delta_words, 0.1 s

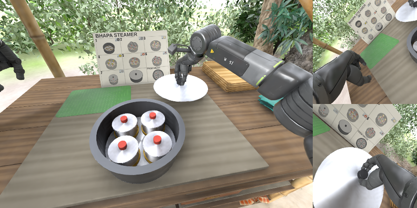R 113 283 527, 0 100 0, -25 0 97, 25, tips 15 24 124, 24 65 126, 5 63 125, -10 41 57, -22 41 52. L -363 139 270, 0 100 0, -6 0 -100, 23, tips 15 -21 125, 15 -74 125, 6 -43 74, -10 -40 66, -21 -39 59. Base. Camera 383, -1 63 78, 100 1 0

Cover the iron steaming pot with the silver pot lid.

R left 17 up 45 near 30 tipaway 0 close 15t504535487i497481493m500485493r500501499l500500500 L near 1 open 1t500500500i500500500m500500499r500500500l501500499 B500500500
